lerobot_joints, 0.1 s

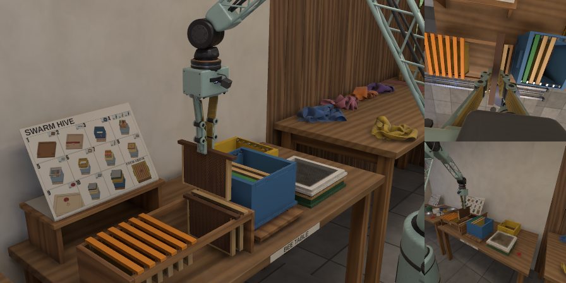R joints -20 25 105 2 50 18, 692 246 359, 0 3 -100, 0 -100 -3, 19. Torso joints 85. Base. Camera -290 1264 874, 64 -69 -34, -73 -68 -1
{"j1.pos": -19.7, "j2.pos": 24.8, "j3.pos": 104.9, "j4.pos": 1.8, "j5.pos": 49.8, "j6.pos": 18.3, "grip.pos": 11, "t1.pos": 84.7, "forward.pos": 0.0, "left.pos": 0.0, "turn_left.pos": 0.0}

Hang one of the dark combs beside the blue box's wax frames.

{"j1.pos": -15.5, "j2.pos": 23.7, "j3.pos": 105.1, "j4.pos": 0.5, "j5.pos": 51.3, "j6.pos": 15.0, "grip.pos": 0, "t1.pos": 84.7, "forward.pos": 0.0, "left.pos": 0.0, "turn_left.pos": 0.0}
